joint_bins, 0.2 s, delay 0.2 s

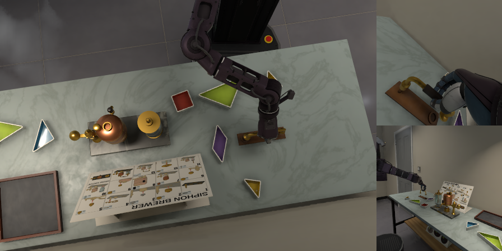R joints 68 21 -87 87 36 -66 65, 572 5 113, 0 0 -100, 99 17 0, 13, tips 13 27 104, 20 53 105, 5 53 105, -8 35 49, -18 35 44. Torso joints 727. Base. Camera 759 -268 1266, -18 0 -98, -1 100 0

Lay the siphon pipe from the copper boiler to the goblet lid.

132 137 131 138 134 125 124 0 128 128 128 128 128 128 128 128 128 128 128 128 128 128 128 128 128 128 128
